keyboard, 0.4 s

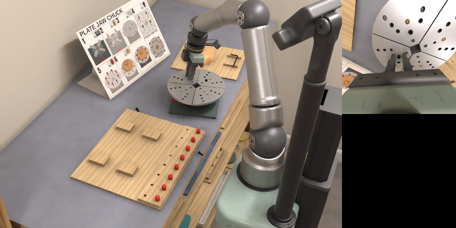R 77 1101 1541, -14 99 -4, 29 0 -96, 19. Base. Camera 1205, 0 65 76, 100 0 0

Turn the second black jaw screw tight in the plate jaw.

> a1 f1 w1 i2 q40 l4
